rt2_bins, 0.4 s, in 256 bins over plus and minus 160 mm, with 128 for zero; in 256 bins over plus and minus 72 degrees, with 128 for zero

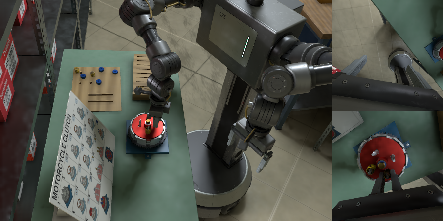R 485 15 100, 0 0 -100, -76 -65 0, 18. L 448 390 293, 0 0 -100, 0 -100 0, 110. Camera 1080 665 1151, -47 -48 -74, -78 62 9

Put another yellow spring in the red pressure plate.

0 128 128 128 128 128 128 191 128 128 128 128 128 128 0
